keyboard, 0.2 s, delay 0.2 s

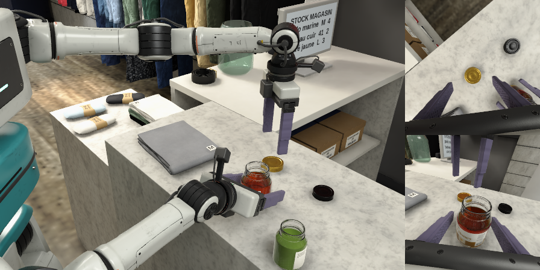R 132 564 731, 56 43 71, 79 0 -62, 97. L 183 507 861, 0 100 0, 18 0 -98, 103. Camera 594, 0 50 87, 100 0 0

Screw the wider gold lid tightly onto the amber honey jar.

R> d1 f1 s1 x40 L> d2 f24 s1 x23
